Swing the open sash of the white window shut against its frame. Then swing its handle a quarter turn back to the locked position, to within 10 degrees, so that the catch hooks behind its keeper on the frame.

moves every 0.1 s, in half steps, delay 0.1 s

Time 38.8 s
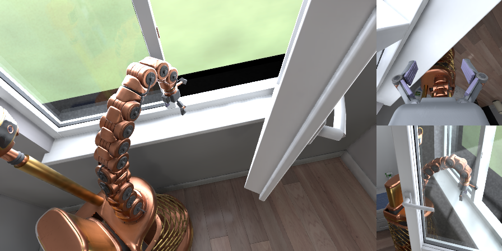C551 R460668407500600500580500440096e427610360

hold
R500496500
R500486500e500486500
R500474500e500472500
R500462500e500460500
R500452500e500456500
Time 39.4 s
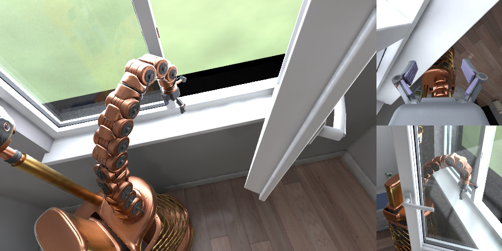C551 R460664407500600500580500440096e427607360

R500444500e499454503
R500450500e499456503
R500456500e500458500
R501460497e502458499
R500458500e500458500
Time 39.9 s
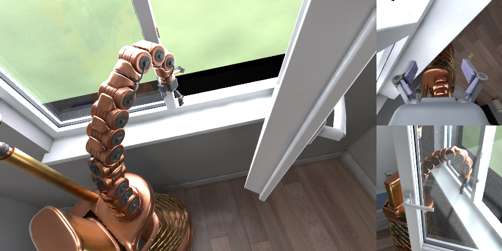C551 R460651407500600500580500440096e427595360

R500458500e500458500
R500458500e500458500
R499460498e500458500
R500458500e500458500
R500458500e500458500
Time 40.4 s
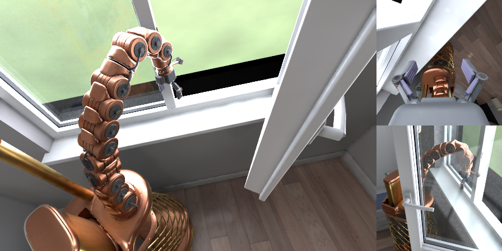C551 R460640407500600500580500440096e427584360

R500460500e500458500
R500460500e500458500
R500462500e500458500
R500472500e499462498
R500486500e499478498
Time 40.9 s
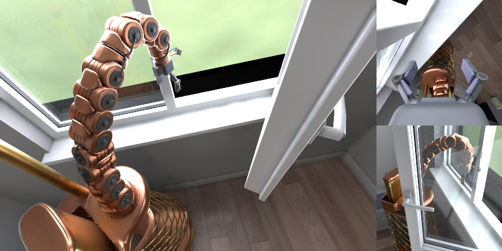C551 R460629407500600500580500440096e427572360

hold
hold
hold
hold
R505500488504502500500
R513500473510504502500
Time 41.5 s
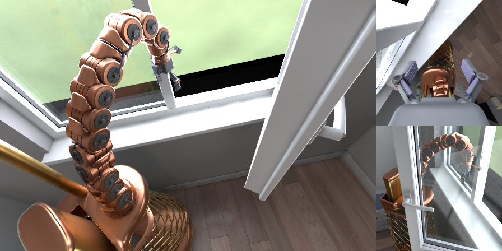C551 R460628407500600500580500440096e427570360

R523498450518508504500
R529498433525510505500
R535496416532514506500
R538498408534514505500
R541498405534514505500
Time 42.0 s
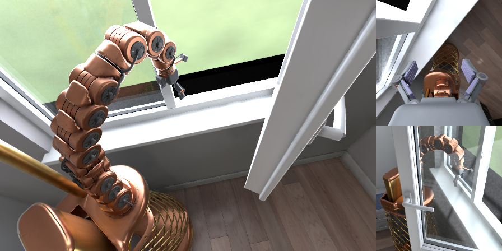C551 R466628393497598519575515435096e431567335

R541494405534516505500
R542496404534516505500
R544496403534516505500
R543498401532516506500
R546494402533516503500
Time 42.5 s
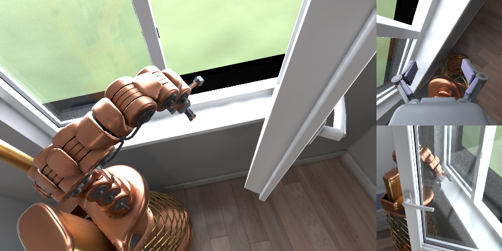C551 R477628367498587550564540434096e435576296

R547494404533516503500
R549496403533518503500
R550494402531518504500e492550423
R551492404531516504500e490532442
R553490407531518504500e495528451
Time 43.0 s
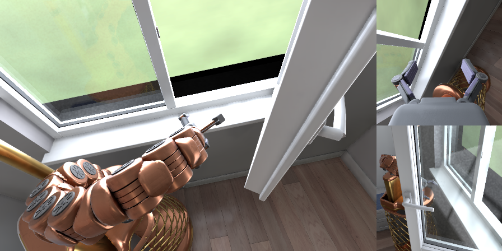C551 R489626340505566575553562442096e434592267

R554488404533518503500e500524457
R557486410533518503500e511524465
R562484411533518503500e519520468
R562478416533518503500e527522475
R564476419532518506500
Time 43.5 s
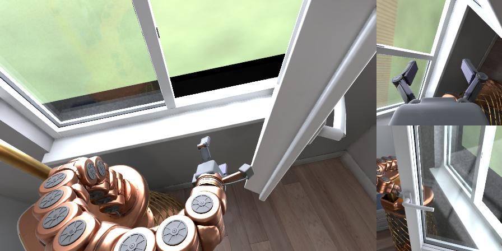C551 R504623315516540590542580457096e435599256

R569468424532520506500
R569464433532518506500e543516482
R573458442533518508500e549500481
R579452439537520510500e555512480
R584440441539520509500e561530491
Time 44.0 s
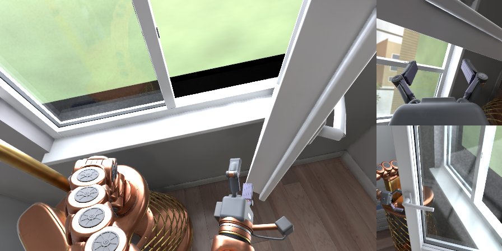C551 R521614296530515594532591475096e446605251

R577432458537518510500e554524499
R575424475536516513500e551514507
R576420481534514514500e552508514
R568418492532512515500e546504519
R555422498528510515500
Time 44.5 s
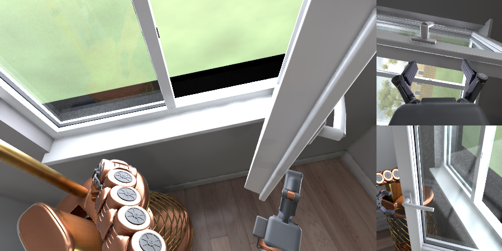C551 R542596284543489589519598502096e462611251

R538438503522508511500
R525462505515506508500
R510478506
hold
hold
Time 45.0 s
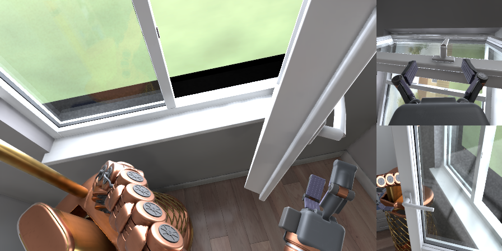C551 R552584284550480584511598517096e469610254

hold
R501498502
hold
R504500507
R507500519
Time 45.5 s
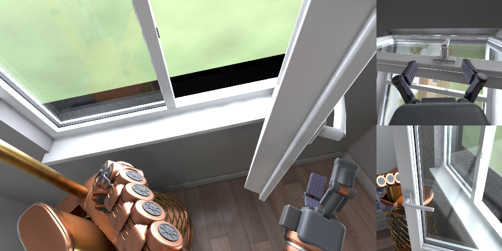C551 R552583284550479584511598518096e469610255

R517500541
R526500568
R522500581
R505498579500498500500
R480496562500496500500
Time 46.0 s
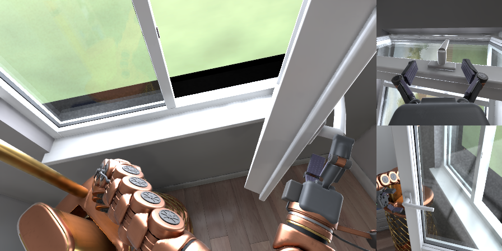C551 R556583297549479584511598518096e470607262

R459498546498494501500
R436498538496488502500
R416498546496482502500
R407500551496478502500
R403498557494476501500
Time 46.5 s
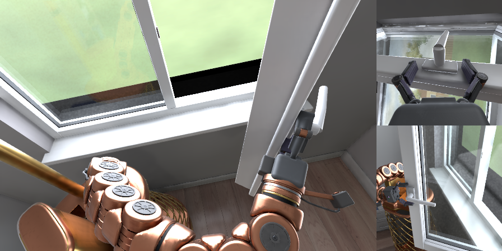C551 R544583310542480589508598518095e459599263

R405500560494476501500e450464503
R406500562495476503500e453466509
R410500565495478503500
R411498571494478501500
R414500574494478501500
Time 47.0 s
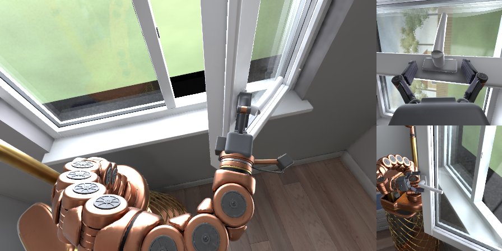C551 R519583327524484596504599516096e445591265

R419500578496478500500
R422500579496480500500
R425500582494482501500e474474536
R429496584496482500500e476474542
R432500590496484500500
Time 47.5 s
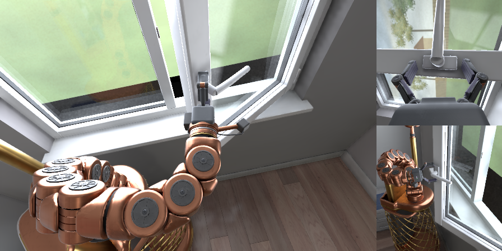C551 R497583348506488599501599512096e436586272

R436500590496484500500
R436498590496486500500
R443500595496488500500
R445500598496488500500
R450498598496490500500e494480562
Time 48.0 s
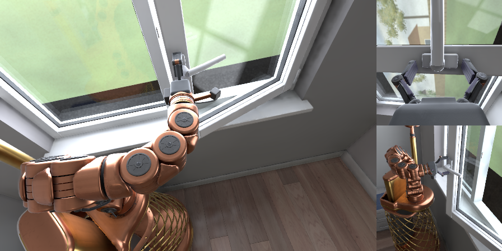C551 R479583373492492599500600508096e432581284

R452498599496490500500e496480565
R456498602496492500500e500484565
R460500604497494499500e501488567
R465500602497496499500
R470500594497496499500
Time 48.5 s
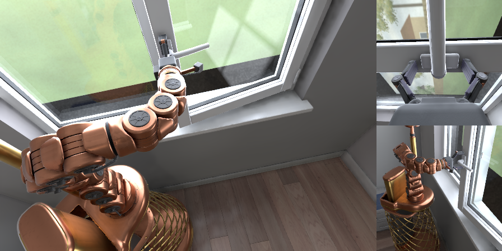C551 R467583400483497599500600503096e431576301

R476498584
R484498574498502501500
R487498561
R492498549
R497498538500504500500
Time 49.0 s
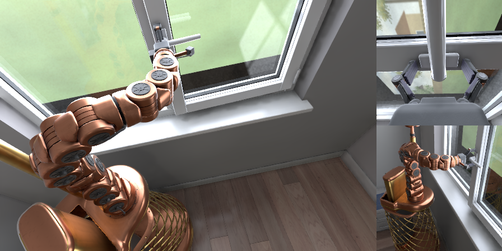C551 R460583421481500598500600500096e432575316

R496496527
R497496520500504500500
R499498516
R500500518
hold
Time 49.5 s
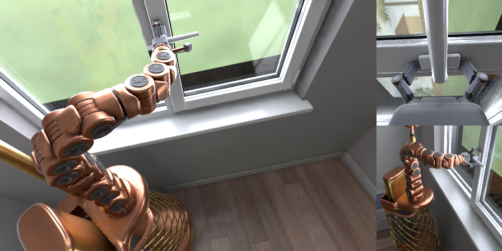C551 R459583427484500599500600500096e431574320

hold
R506500508502502499497
R516500496502502499490
R538500482500500500490e517502498
R557498471500500500469
R568500474
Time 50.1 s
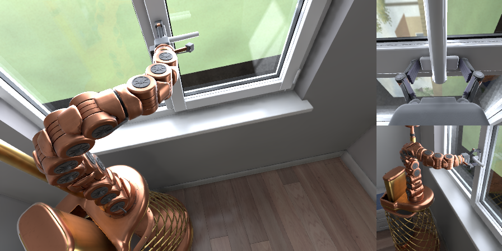C551 R463583426484500599500600500086e433574320

R575502484500500500464
R576502494
R570500500502500499462
R555500505
R534498505
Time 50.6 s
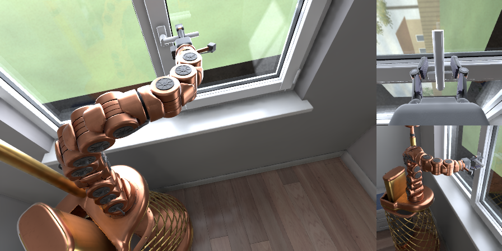C551 R482583422483501599500600499048e447578322

R514502502501500502500
hold
hold
R498498501500500500471
hold
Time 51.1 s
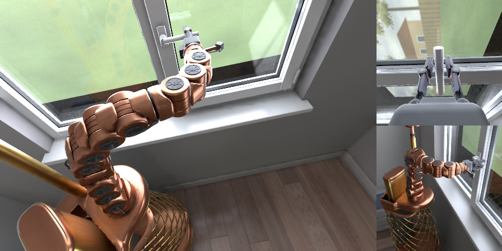C551 R486583422483500599500600500028e451579323

hold
hold
hold
hold
hold
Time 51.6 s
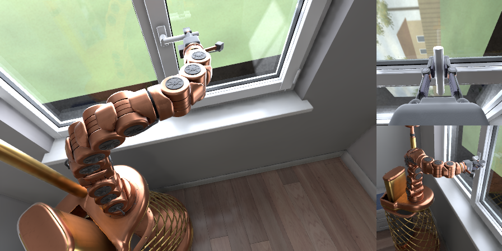C551 R486583422483500599500600500017e451579323

R500500504501500502500
R498504510499500507500
R498512513497500515500
R496520513495500525500
R494530514493500535500
R493536513492500540500
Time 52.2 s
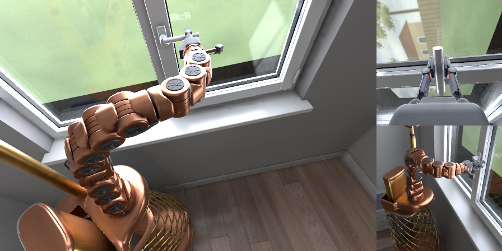C551 R486584423484499599492600499018e451579323

R489540510491500543500
R487538509491498543500
R484536508491498543500
R481534507491500543500
R479534507491500543500e489502506
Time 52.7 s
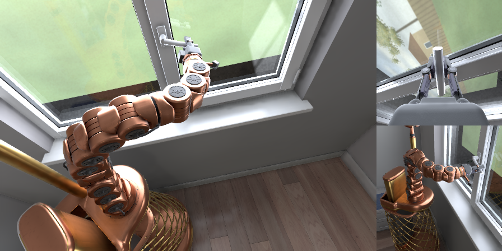C551 R484592423483499599458591494018e450582322

R476532506491498543500e488502506
R476530506491498543500e488502504
R473528505491498543500
R471528504491498543500
R470524502492500540500
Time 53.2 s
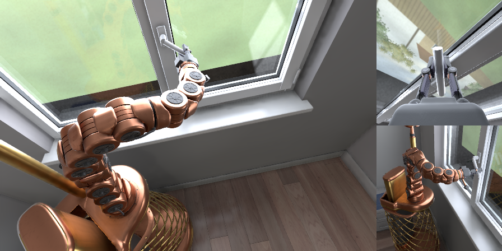C551 R479599422484499599429569489017e448582322

R470522502492500540500
R467520501491498543500
R464518501491498543500
R465516498493498542500
R463512499493498542500
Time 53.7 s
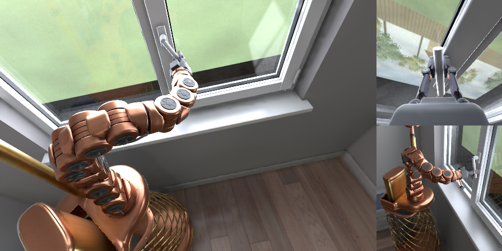C551 R472604421484500599409539486017e443583319

R462510497492498540500
R462506497492498540500
R464504496493498538500
R470502495493498531500
R478502496496498522500
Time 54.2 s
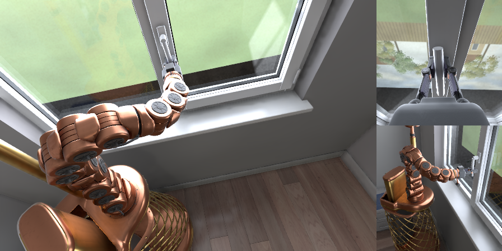C551 R464606420484500599401504484017e437582317

R486500498498498513500
R486502498
Re491498505
hold
hold
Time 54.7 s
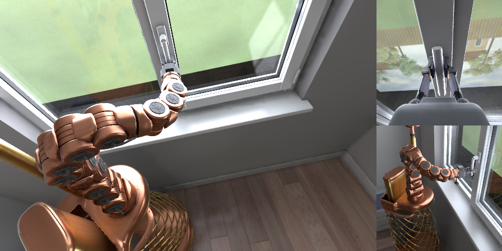C551 R463606419484500599401495484018e436581317

R486502498500498504524
hold
hold
hold
hold
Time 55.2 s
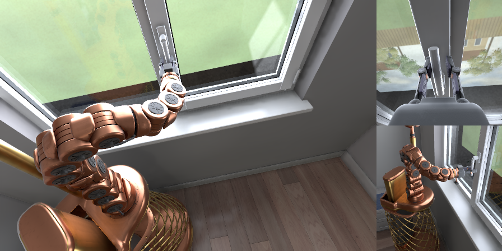C551 R461606419483499599402494483033e435582317

hold
hold
R503500492
R505500479500500500509
R508500460
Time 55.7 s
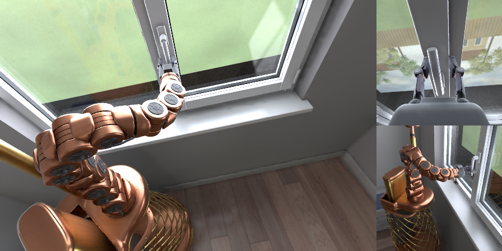C551 R461606419483500599402493483042e435582317

R509500444500500500514
R510500436
R512500440499500498503
R510498454
R505498470
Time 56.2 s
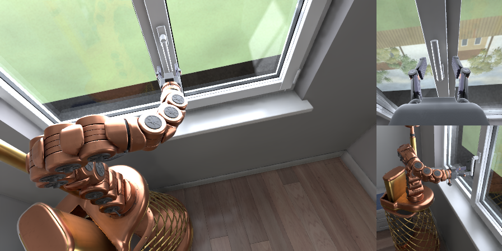C551 R464607405484500599402493484059e433581307

R504498487
hold
R500500500
hold
hold
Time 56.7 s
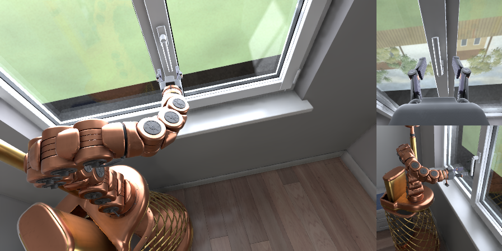C551 R464606401483500599402494483060e433581305

hold
hold
hold
hold
hold
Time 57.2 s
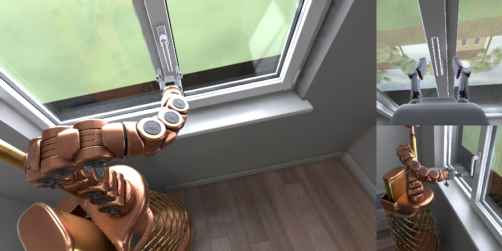C551 R464606401483500599402494483060e433581305

hold
hold
hold
hold
hold
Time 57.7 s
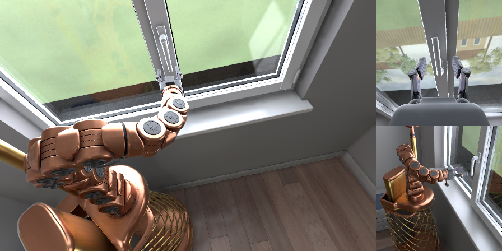C551 R464606401483500599402494483060e433581305

done
